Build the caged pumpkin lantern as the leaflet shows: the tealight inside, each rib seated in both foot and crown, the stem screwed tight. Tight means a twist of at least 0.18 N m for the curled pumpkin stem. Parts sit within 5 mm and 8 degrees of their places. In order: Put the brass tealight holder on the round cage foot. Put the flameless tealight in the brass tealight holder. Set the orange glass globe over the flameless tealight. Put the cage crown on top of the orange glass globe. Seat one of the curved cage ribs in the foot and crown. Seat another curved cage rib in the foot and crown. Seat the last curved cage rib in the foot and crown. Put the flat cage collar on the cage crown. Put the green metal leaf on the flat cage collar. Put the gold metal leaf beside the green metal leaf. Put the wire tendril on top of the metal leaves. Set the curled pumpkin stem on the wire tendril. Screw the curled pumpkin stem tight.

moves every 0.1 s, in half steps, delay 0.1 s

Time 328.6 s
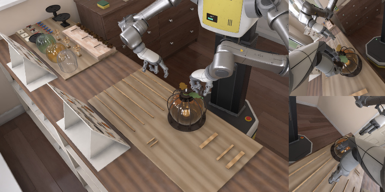C543 R492728540501600503589500454104t509490633i525612635m506613635r489544571e459708628 L541715485500600499562499421020t515469634i525433635m507434635r489453560e639679469

L444498563500548500500t500480494
L456514550500536500500t500480494
L476524531500520500500t500480494
L493524514501508502500t500480494
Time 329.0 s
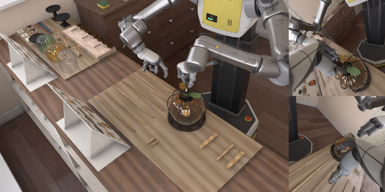C543 R492728540501600503589500454104t509490633i525612635m506613635r489544571e459708628 L529714498500600500531499405020t515469634i525433635m507434635r489453560e618681470

Lt500480494
Lt500480494
Lt500480494
Lt500480494
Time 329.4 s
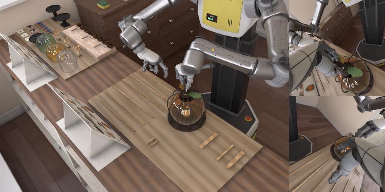C543 R492728540501600503589500454104t509490633i525612635m506613635r489544571e459708628 L528718500500600500528500404020t515469634i525433635m507434635r489453560e616683471

Lt500480494
Lt500480494
L504498499t500480494
Lt500480494
Lt500480494
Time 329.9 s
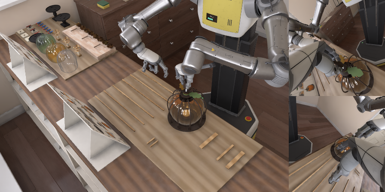C543 R492728540501600503589500454104t509490633i525612635m506613635r489544571e459708628 L528718499500600500528500404020t515469634i525433635m507434635r489453560e617683471

Lt500480494m500509496
Lt500480494
Lt500480494
L501502502499500498500t499480494
L501506502497500497500t499480494
L501510502496500498500t499480494
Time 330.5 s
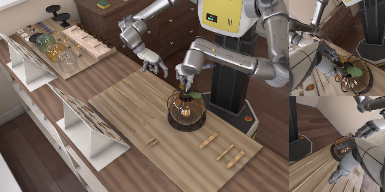C543 R492728540501600503589500454104t509490633i525612635m506613635r489544571e459708628 L528718499500600500528500404020t515469634i525433635m507434635r489453560e616683471

L501514502496500498500t499480494
L503514503t499480494
L503510500t499480494
L503506500t499480494
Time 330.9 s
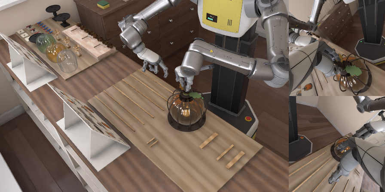C543 R492728540501600503589500454104t509490633i525612635m506613635r489544571e459708628 L528721499502600498528497404020t515469634i525433635m507434635r489453560e616684471

L501504502t499480494
Lt499480494
Lt499480494
Lt499480494
Lt499480494
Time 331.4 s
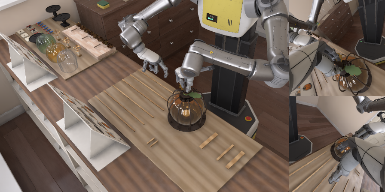C543 R492728540501600503589500454104t509490633i525612635m506613635r489544571e459708628 L528722499502600498528497404020t515470634i526433635m507434635r489453560e616685471

Lt499485496i499507498m499507497
Lt500495499i500502499m500502499
L501500502t500501500i500499500m500499500
hold
L501498502t500501500i500499500m500499500
Lm500499500
L503494500t500502500i500497500m500497500
L504478502t499506500i499492500m500492500r500501503
L503460503i499492500m500492500r500501506
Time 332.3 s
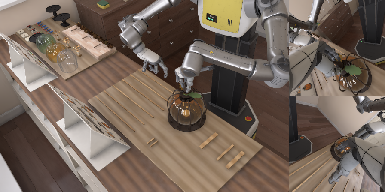C543 R492728540501600503589500454104t509490633i525612635m506613635r489544571e459708628 L528722499502600498528497404026t515472634i526430635m507430635r489453560e616685471

L501444502t500503500i500495500e490466495
L503434500502500499500t500499500r500501506e490462495
L513436497506500500500r500502505e500468494
L524450488511500501500r500502504
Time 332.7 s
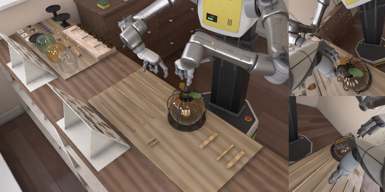C543 R492728540501600503589500454104t509490633i525612635m506613635r489544571e459708628 L528709499502600498528498404036t514476634i526423636m507423635r489455568e615678470

L540474466522498505500
L550500445532498507500r500500501
L537516419536500512500
L515526403536500514500
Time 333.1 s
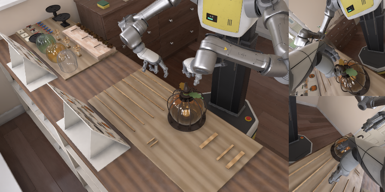C543 R492728540501600503589500454104t509490633i525612635m506613635r489544571e459708628 L536705491497599516528517405036t514475634i526423636m507423635r489456571e624679469

L505548407536498514500
L506570417534494513500
L511582436533488511500
L517584455528486508500
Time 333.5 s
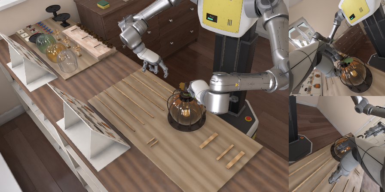C543 R492728540501600503589500454104t509490633i525612635m506613635r489544571e459708628 L537716472485589542528545415036t514475634i526423636m507423635r489456571e623688471

L516568473519490504500e483530511
L510548487510494502500
L505524496504498502500
hold
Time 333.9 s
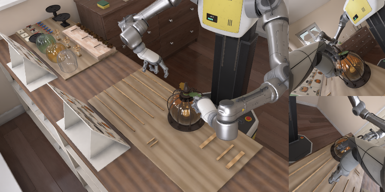C543 R493728540501600503589500454104t509490633i525612635m506613635r489544571e459708628 L540729467478582553531557424036t514475634i526423636m507423635r489456571e621696474

hold
hold
Li500499500
Lt501491500i501489501m500495501r500501502
Lt506464495i502462496m500471504r500501517
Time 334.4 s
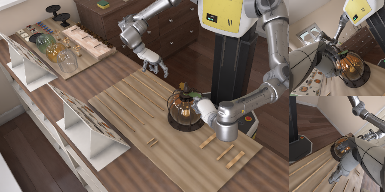C543 R492728540501600503589500454104t509490633i525612635m506613635r489544571e459708628 L540730467478582553531557424036t514475634i526423636m507423635r489456571e621696474

Lt512439482i503436481m499448499r496473551
Lt514433469i502439472m498432484r493417551
Lt511450468i501460474m498446478r492394520
Lt506476480m498469482r496416488
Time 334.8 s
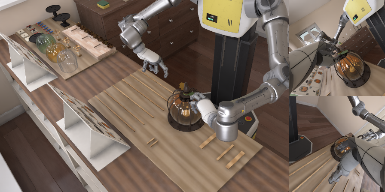C543 R492728540501600503589500454104t509490633i525612635m506613635r489544571e459708628 L540730467478582553531557424037t524421622i529363621m506372635r486432623e621696474

Lt501496497i500496496m499488491r499463480
Lt499503503i500504504m500502501r500489491
Lt499506503i501515514m500553520r501524514
Lt499508500i502522517m501604497r505583514
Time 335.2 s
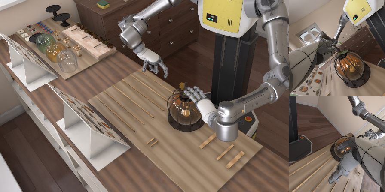C543 R492728540501600503589500454104t509490633i525612635m506613635r489544571e459708628 L540730467478582553531557424038t529399605i529348608m505342618r481348610e621696474

Lt498513497i502524516m501604454r508610473
Lt498512497m501563437r506581437
Lt500505496i501509505r503531440
Lt499505501i500507504m500501486
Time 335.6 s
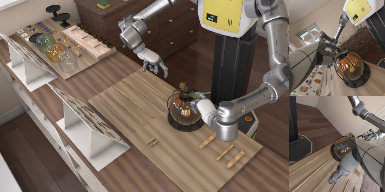C543 R492728540501600503589500454104t509490633i525612635m506613635r489544571e459708628 L540730467478582553531557424000t528410602i531374627m506456587r489458592e621696474

Lt500502501m500500496r500499493
R501496502t501504501i500497501m500497501
R504482499500496500500t501508501i500493501m500494501 L505490503500496500500t500501501m500500497
R509468495498488501500t502511500i500490500m500491500 L510486505503494500500t500501500
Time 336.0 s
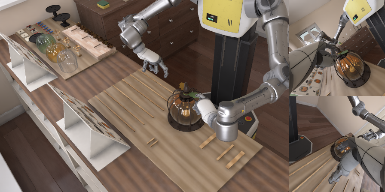C543 R492728540501600503589500454104t509491633i525611635m506613635r489544571e459708628 L540730467478582553531557424000t527414602i531381631m505457576r489459564e621696474

R524462485497472503500t502511500i501489500m500489500 L506496510507490505500
R535466476497454503500t502510500i501491500m500489500 L500510516509488508500m501500497
R538474471498442504500t502510500i500491500m500489500 L489520509503498503500
R535480467498438504500t502511501i500490500m500489500e503448414 L481526503496508498500
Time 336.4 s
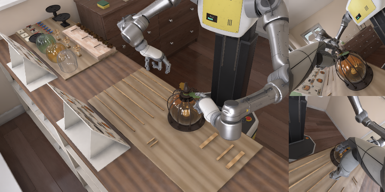C543 R497721537500600501596501473079t511504634i526598636m506600636r489544571e459704618 L540729469473579555534561429000t527414602i531381631m505457574r489459563e626699474

R530482467497436503500t502511500i500490499m501489499e497422422 L481542508493510495500m500500497
R522482471497436503500t502510500i500490500m501489500e498408426 L486560517493508495500
R521480472498436501500t501509500i500490500m500489500e505404425 L493554519
R517476470498436501500t500499500i500499500m499500500e515404422 L497536515
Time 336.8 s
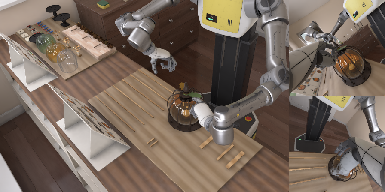C543 R503718529497600499598503522053t513517634i526586635m507586635r489544571e459688601 L536739470478581554531558425000t527414602i531381631m506457573r489459563e618701476

R514474470497436500500t500504499i500497499m500498499r500500499e523408425 L499518508497500500500m500500497
R511474470499436498500t500499500i500498500m500498500r500500501e533410425
R511474470500436500500t501504500i500495500e542412425
R513474468500436503500t500503501m500496501e551412428
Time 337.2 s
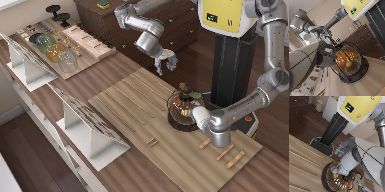C543 R506713522498600497576503565044t514521634i526581635m507582635r489544570e463668586 L536744471478582553531557424000t527415602i531381631m505456571r489459563e617703477

R517474470500436503500t500501500i500499500m500499500e558416430
R521474469498436501500t500508499i499496500m500496499r500500498e562428437
R525476468500436500500t500501500i500499500m500498500r500500499e570432438
R531480469501434502500t500505499i500498499m500497499e580434437
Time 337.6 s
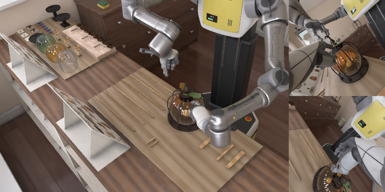C543 R509708514500600496536504593038t514524634i526578635m507578635r489544571e475650572 L536744471478582553531557424000t527415602i531381631m505456571r489459563e617703477

R537482466501436502500t500498500i500501500m500500501r500500501e584436447
R543484467501436502500t500499500e589442451
R545488467501436502500e590452455
R548494467501438502500e579478460
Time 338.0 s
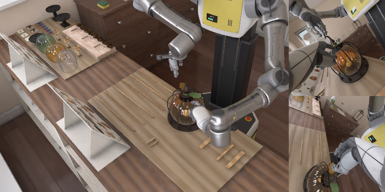C543 R517704507501600499488502599034t515526634i525577635m507577636r489544571e492635560 L536744471478582553531557424000t527415602i531381631m505456571r489459563e617703477

R545502470500444503500e558502467
R537514476500452503500e544518471
R524532488500470500500e526528478
R510548497500488500500
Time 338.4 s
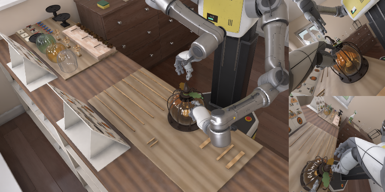C543 R527705500500600501448499586035t514525634i525577635m507577636r489544571e506632553 L536744471478582553531557424000t527415602i531381631m505456571r489459563e617703477

R503554500
R500556503497500500500
R501550504
R501538504e505524493
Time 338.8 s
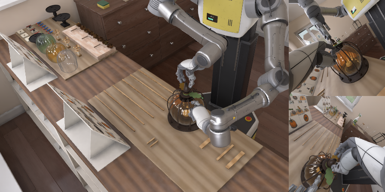C543 R528716498500600501444499583035t514525634i525577635m507577636r489544571e507640551 L536744471478582553531557424000t527415602i531381631m505456571r489459563e617703477

R501520504
hold
hold
hold
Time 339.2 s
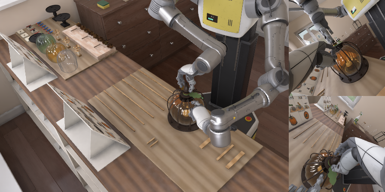C543 R528722499500600500444500583035t514525634i525577635m507577636r489544571e507642550 L536744471478582553531557424000t527415602i531381631m505456571r489459563e617703477

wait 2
R498498504 L500498506
hold
R500498506
hold
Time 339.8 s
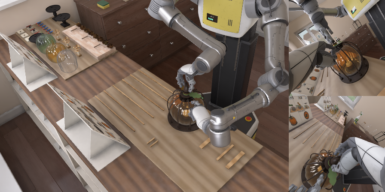C543 R528722499500600500444500583035t514525634i525577635m507577636r489544571e506642551 L535744471478582553531557424000t527415602i531381631m505456571r489459563e617703477

hold
Rt500501500i500499500m500497499 L500502503
R500498503500502500500t501504500i500496500m500494499 L500510503
R501498504500506500500 L501518502
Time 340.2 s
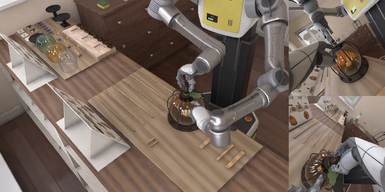C543 R528722499500600500444500583034t514526634i525576635m507575635r489544571e506642551 L535745471478582553531557424000t527415602i531381631m505456571r489459563e617703477

R501498504500508500500i500495500m500495500 L500526500
R501498504500508500500t500503500i500495500m500496500 L500526500502500499500
R501498504500508500500m500496500 L501518502
R501500504500508500500t500503500i500495500m500496500 L501510504i500502500
